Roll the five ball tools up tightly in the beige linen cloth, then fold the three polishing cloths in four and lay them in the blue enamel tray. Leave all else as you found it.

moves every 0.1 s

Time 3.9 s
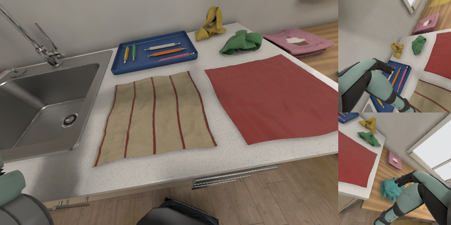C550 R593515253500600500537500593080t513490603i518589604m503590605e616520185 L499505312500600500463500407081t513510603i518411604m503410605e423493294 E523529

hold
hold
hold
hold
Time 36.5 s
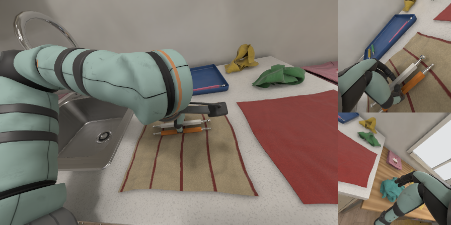C540 R595518237500600500551500586080t513490603i518589604m503590605e607523166 L492559307500600500498500400004t515474590i515452591m505463554e421507308 E532520

Lt500501500i500499500
Lt500501500
Lt500502500i500498500
Lt500503500i500497500
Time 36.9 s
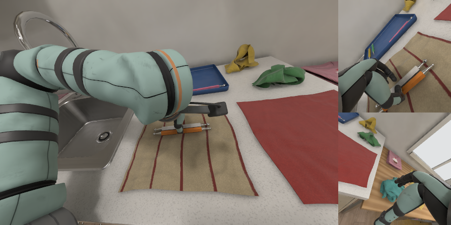C540 R595518237500600500551500586080t513490603i518589604m503590605e607523166 L492559307500600500499500400006t515475591i515451591m505463554e421507308 E532520

Lt500504500i499493500m500501504
Lt500502500m500500505
Lm500500505
Lm500500504
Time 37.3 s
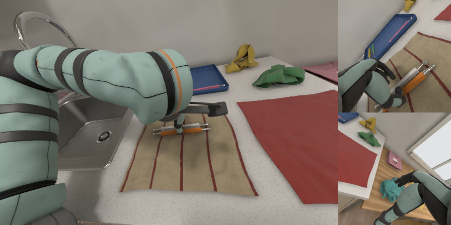C540 R595518237500600500551500586080t513490603i518589604m503590605e607523166 L492559307500600500499500400012t514479591i514444592m505463559e421507308 E532520

Li500499500m500500503
hold
Lm500500501
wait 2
L499495499
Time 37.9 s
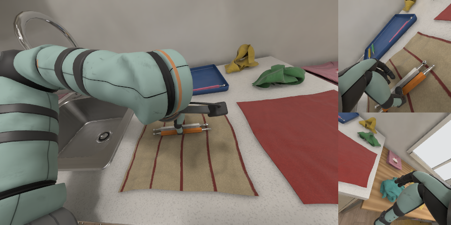C540 R595518237500600500551500586080t513490603i518589604m503590605e607523166 L492559307500600500499500400013t514478591i514443592m505463562e421507308 E532520

L499491499
L499487500
L499486502
L499487505500503500500
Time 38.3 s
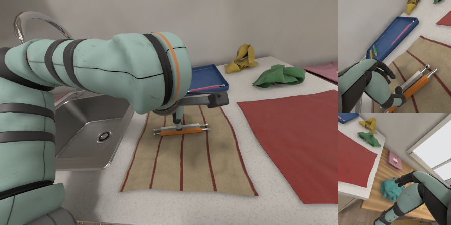C540 R595518237500600500551500586080t513490603i518589604m503590605e607523166 L492555307500600500499500400013t514478591i514443592m505463562e420505307 E532520

L498487510500506500500
L497488516500509500500
L496489521500511499500
L495490522500512499500
